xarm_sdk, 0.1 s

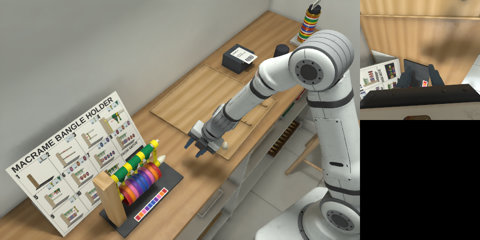R 517 156 110, 31 29 -90, -82 -39 -41, 41. Base. Camera 15 547 1015, 54 -36 -76, -56 -83 0
arm.set_servo_cartesian([516.9, 156.0, 110.2, -155.4, 6.9, -61.6])
arm.set_gripper_position(313)
base.move(0.0, 0.0, 0.0)

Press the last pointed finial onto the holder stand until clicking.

arm.set_servo_cartesian([512.0, 131.0, 101.9, -157.4, -2.2, -62.6])
arm.set_gripper_position(331)
